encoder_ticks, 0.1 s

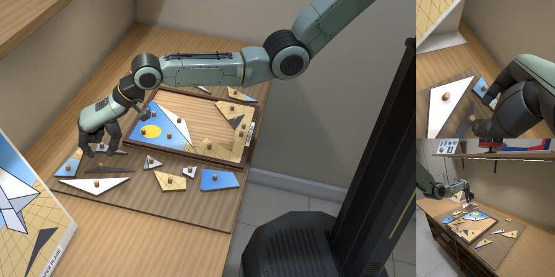R joints -6 31 59 0 -53 0, 778 92 82, 0 0 -100, 99 11 0, 15, tips 19 32 149, 20 80 150, 8 52 89, -13 49 80. Torso joints 765. Base. Camera 625 994 895, -11 -76 -64, -99 7 8
1980,2399,2719,2046,1447,2046,15,19,32,149,20,80,150,8,52,89,-13,49,80,765,0,0,2048

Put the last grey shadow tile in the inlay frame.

1981,2397,2720,2046,1448,2045,15,19,32,149,20,80,150,8,52,89,-13,49,80,765,0,0,2048
